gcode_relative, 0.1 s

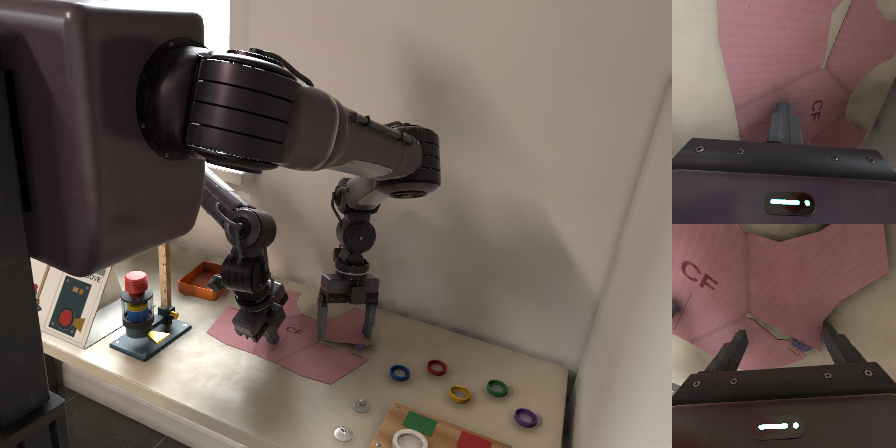R 491 -169 27, -19 -9 -98, 76 -64 -9, 92. L 406 -49 15, 45 -1 -90, 90 -2 45, 0. Base. Camera -348 -552 641, 83 42 -38, 48 -87 9

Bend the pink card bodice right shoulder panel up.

T1 G91 G1 X-0.9 Y0.7 Z4.9 A1.1 B-0.2 C0.9 S90.0
T2 G91 G1 X0.0 Y0.0 Z0.0 A0.0 B0.0 C0.0 S0.2
